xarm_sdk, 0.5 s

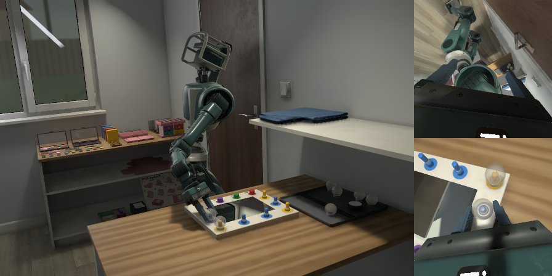R -94 -756 48, 44 -45 -78, -69 -73 3, 44. L 101 362 418, 14 -57 -81, 84 -37 40, 110. Base. Camera -270 -2020 618, 14 97 -21, 99 -15 -6
right.set_servo_cartesian([-93.5, -756.2, 47.7, 177.8, -38.9, -42.0])
right.set_gripper_position(340)
left.set_servo_cartesian([101.3, 361.9, 417.7, 153.9, 25.1, 54.6])
left.set_gripper_position(850)
base.move(0.0, 0.0, 0.0)

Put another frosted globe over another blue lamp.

right.set_servo_cartesian([-90.9, -756.6, 65.2, 178.7, -41.9, -42.5])
right.set_gripper_position(421)
left.set_servo_cartesian([101.3, 361.9, 417.6, 153.9, 25.1, 54.6])
base.move(0.0, 0.1, 0.0)
